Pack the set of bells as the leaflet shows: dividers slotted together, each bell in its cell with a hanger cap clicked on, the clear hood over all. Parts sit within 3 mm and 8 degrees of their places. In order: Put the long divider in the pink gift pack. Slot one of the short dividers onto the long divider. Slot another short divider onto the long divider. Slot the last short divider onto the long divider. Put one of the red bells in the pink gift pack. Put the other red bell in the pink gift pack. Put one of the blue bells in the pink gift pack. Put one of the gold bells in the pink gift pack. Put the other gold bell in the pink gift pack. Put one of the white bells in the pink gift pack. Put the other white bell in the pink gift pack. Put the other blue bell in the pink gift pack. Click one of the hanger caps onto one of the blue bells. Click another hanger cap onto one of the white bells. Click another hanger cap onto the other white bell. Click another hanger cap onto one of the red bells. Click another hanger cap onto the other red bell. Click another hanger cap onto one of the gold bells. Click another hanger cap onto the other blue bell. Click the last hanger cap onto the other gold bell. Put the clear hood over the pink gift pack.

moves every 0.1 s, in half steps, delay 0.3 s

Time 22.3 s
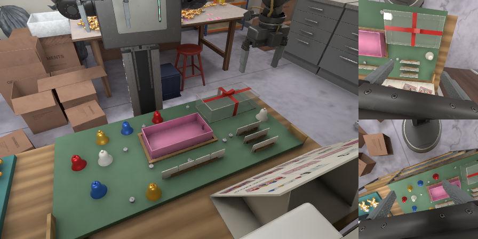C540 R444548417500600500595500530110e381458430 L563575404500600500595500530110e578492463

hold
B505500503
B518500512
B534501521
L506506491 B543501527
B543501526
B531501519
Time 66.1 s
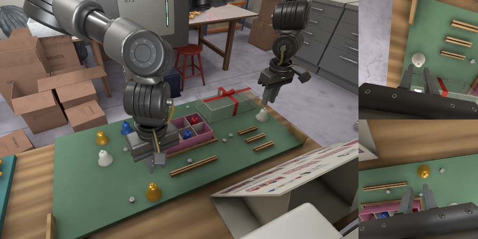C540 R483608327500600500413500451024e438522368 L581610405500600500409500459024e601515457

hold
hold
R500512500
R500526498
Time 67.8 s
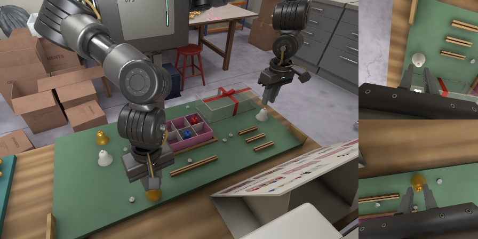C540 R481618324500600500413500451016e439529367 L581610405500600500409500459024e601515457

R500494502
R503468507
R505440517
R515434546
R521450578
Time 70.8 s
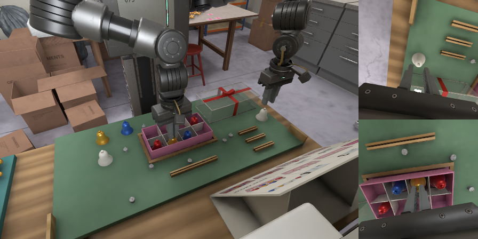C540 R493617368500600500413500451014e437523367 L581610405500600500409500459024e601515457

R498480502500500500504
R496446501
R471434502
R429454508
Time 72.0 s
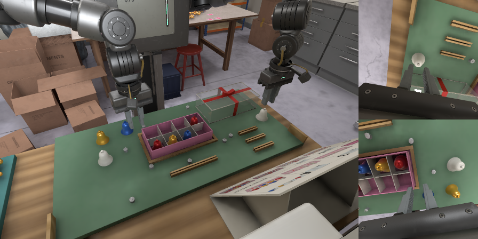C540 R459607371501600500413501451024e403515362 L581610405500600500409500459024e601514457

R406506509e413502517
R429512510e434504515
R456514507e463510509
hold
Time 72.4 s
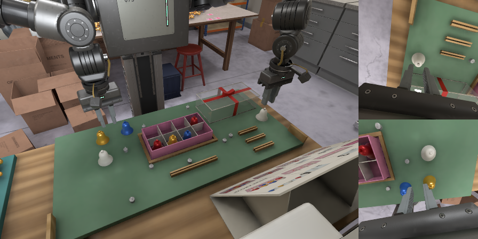C540 R437608373501600500413501452024e382516364 L581610405500600500409500459024e601514457

hold
R500500500
hold
R498502500
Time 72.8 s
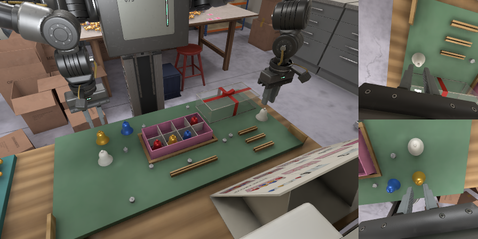C540 R432610374500600500413500451024e376517365 L581610405500600500409500459024e601514457

R498512498
R499524496
R501532496
R500534498
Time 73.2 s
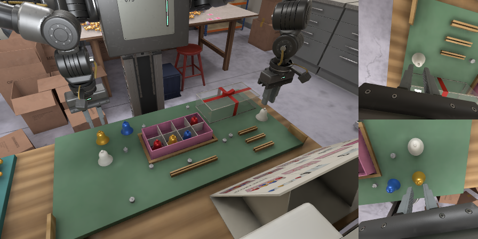C540 R431611374500600500413500451024e376518365 L581610405500600500409500459024e601514457

R500526500
R500518502
R500508500
hold
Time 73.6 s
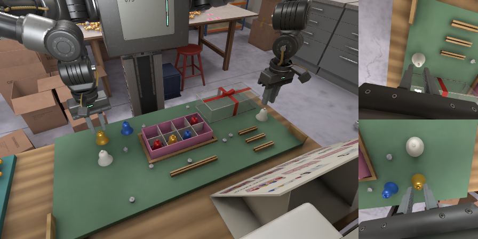C540 R431617373500600500413500451024e377523364 L581610405500600500409500459024e601514457

R500500500
R500500500500500500476
hold
hold
hold
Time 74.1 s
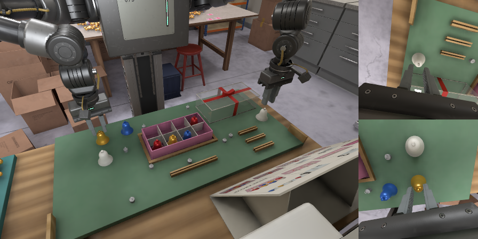C540 R431618373500600500413500451024e377523364 L581610405500600500409500459024e601514457

hold
hold
R500494502
R508468502
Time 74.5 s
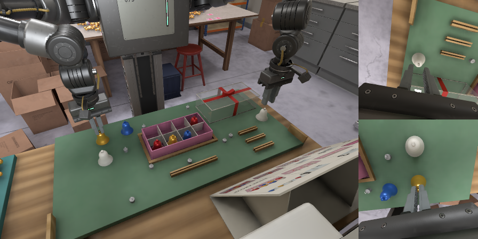C540 R431618373500600500413500451006e377523364 L581610405500600500409500459024e601514457

R520440504
R553436509
R582454517500500502500e587454494
R607474518
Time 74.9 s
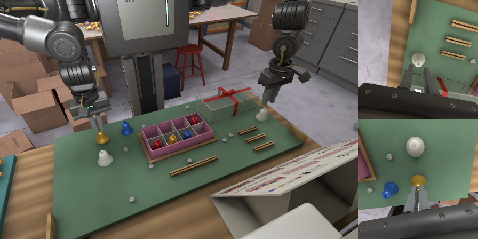C540 R433612374501600500413501452005e378520364 L581610405500600500409500459024e601514457

R610488519
R612492519
R610494521
R610494521
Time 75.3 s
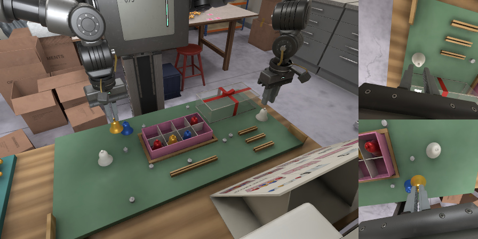C540 R451606377499600500413499452005e397513363 L581610405500600500409500459024e601515457

R610494521e607494516
R612492519e606494522
R610492519e601496527
R604494520e594502530
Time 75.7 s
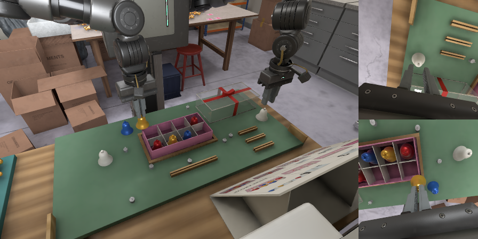C540 R473605381499600500412500452005e419513365 L581610405500600500409500459024e601515457

R592498517e583502532
R573506513
R551514511
R525512505
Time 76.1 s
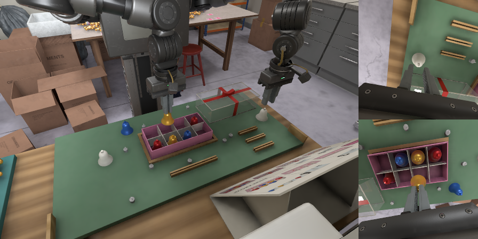C540 R493604384499600500412500452006e438512370 L581610405500600500409500459024e601514457

hold
R500500498
hold
hold
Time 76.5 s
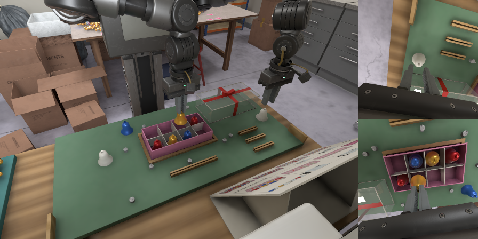C540 R500605386500600500413500452006e445514373 L581610405500600500409500459024e601514457

R500512500 L498512502
R500528500 L496524501
R500546500 L496534501
R500556500 L500534500
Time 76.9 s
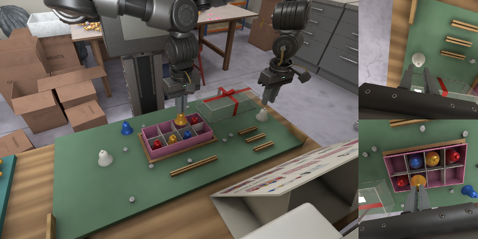C540 R500606385500600500413500452006e445515373 L581610405500600500409500459024e601515457

R500546500 L500528500
R500528500 L500518500
R500510500
hold
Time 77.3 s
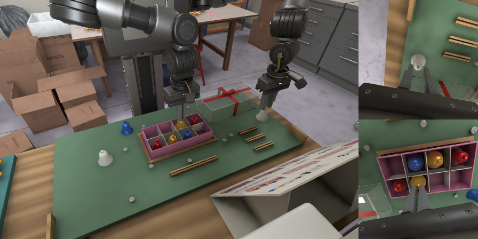C540 R500616385500600500413500452006e447522372 L581617405500600500409500459024e601519455

hold
R498502500500500500514 L500500500500500500476
hold
hold
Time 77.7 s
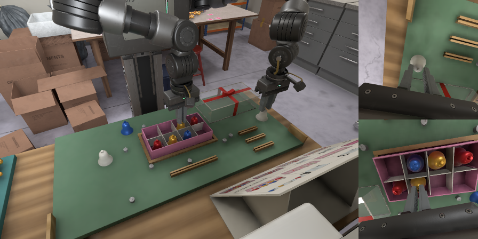C540 R500617385500600500413500452006e447522372 L581618405500600500409500459024e601520455

R500498500
hold
hold
R500494500500500500504 L496496499
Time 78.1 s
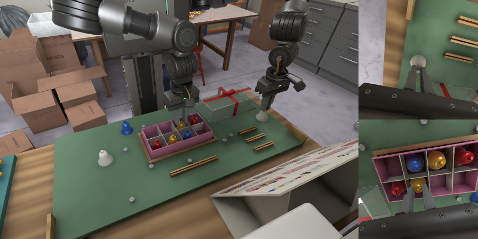C540 R500617385500600500413500452020e446523372 L581618405500600500409500459006e601520455

R496468499 L479478492
R487442493 L457458483
R456446477 L425456468
R423472459 L400468459e449476440
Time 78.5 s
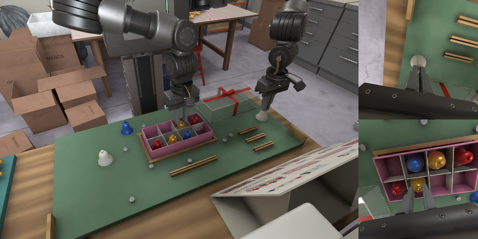C540 R500615385500600500413500452024e446521372 L580617405500600500409500459006e601519455

R403494447 L387480452e439482430
R400500442 L386484450e431484428
R403500445 L387484454
R402500449e402492482 L389482456
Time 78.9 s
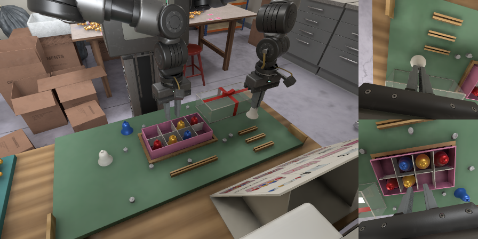C540 R488608379500600500412500452024e433516367 L562610398500600500409500459006e592514444

R402498449e404490488 L389482456
R401498447 L389482454
R401500447 L393484455
R403502447 L403486457
